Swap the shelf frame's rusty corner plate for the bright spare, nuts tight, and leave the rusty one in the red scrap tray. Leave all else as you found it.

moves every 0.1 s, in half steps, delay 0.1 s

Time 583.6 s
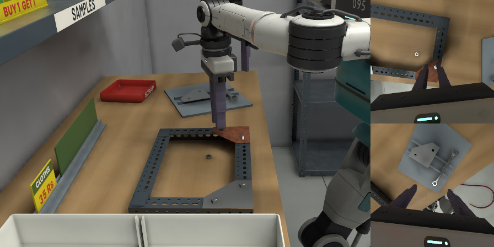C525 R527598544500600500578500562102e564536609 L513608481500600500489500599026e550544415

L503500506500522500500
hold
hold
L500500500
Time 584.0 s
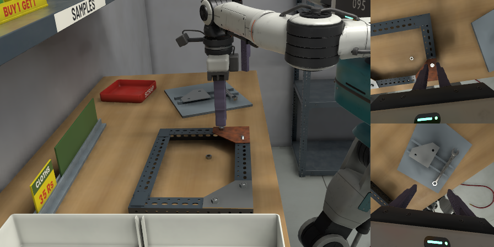C525 R527598544500600500578500562102e564536609 L515608484500600500512500599026e549544417

hold
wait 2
L502510500500498500500
L502520502
L500524502500498500500
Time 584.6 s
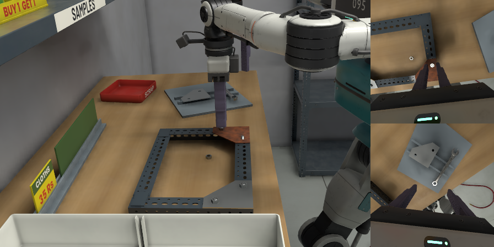C525 R527598544500600500578500562102e564536609 L515609484500600500511500599026e549545417

L500520500
hold
hold
L500500500
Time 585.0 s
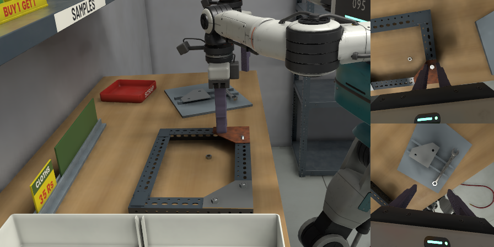C525 R527598544500600500578500562102e564536609 L515613484500600500510500600026e549547417

hold
hold
L500500500500500500474
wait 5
L500500500500476500500
